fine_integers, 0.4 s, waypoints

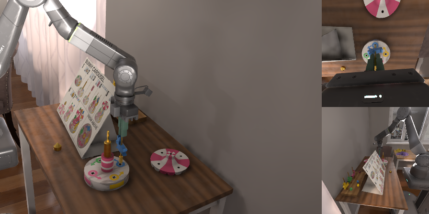R 482 -329 974, 1 0 -100, 3 -100 0, 5. Base. Camera 10 -1172 1570, 53 72 -45, 83 -55 10
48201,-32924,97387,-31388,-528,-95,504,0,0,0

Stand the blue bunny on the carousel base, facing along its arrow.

48290,-32774,96286,-31386,-516,-91,30,-7,-11,0
